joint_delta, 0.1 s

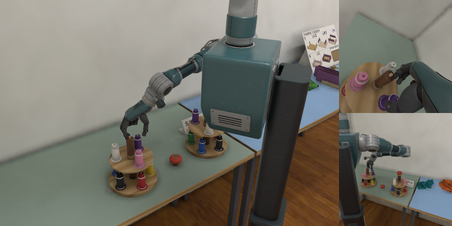R joints 56 58 -84 126 37 -53 44, 434 -81 210, 0 1 -100, 82 57 0, 49, tips 15 18 125, 23 85 126, 6 79 126, -10 40 66, -21 39 59. Torso joints 869. Base. Camera -110 793 885, 36 -79 -50, -91 -41 -1

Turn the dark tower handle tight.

R483523499534479496514492t500499500i499485500m500498500r500500500l501500500 B500500500
